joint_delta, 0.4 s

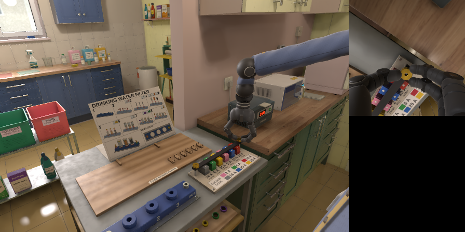R joints 120 62 -130 114 -73 7 -76, 651 -462 52, 0 0 -100, -83 -56 1, 15, tips 0 -23 159, 15 15 161, -15 15 161. Torso joints 676. Base. Camera 107 310 596, 75 -52 -41, -59 -81 -4

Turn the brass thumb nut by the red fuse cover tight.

R486505520501490491956486t500524484i500479487m500479487 B500500500
